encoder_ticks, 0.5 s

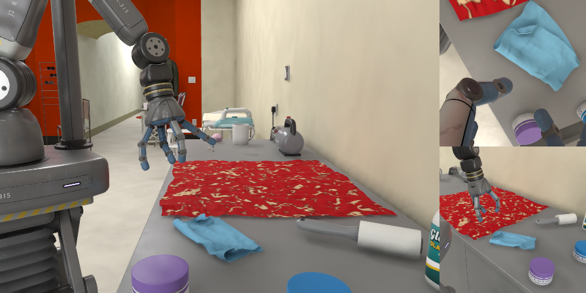R joints -64 14 128 -25 30 91, 207 280 148, 27 7 -96, 96 -11 26, 36, tips 0 -10 123, 100 0 104, 0 40 123, -62 0 123. Torso joints 333. Camera 846 -82 316, -78 59 -19, 60 80 0
1315,2206,3509,1762,2384,3087,36,0,-10,123,100,0,104,0,40,123,-62,0,123,333

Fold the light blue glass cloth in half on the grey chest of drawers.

1318,2203,3504,1768,2390,3078,36,0,-10,123,100,0,104,0,40,123,-63,0,123,318
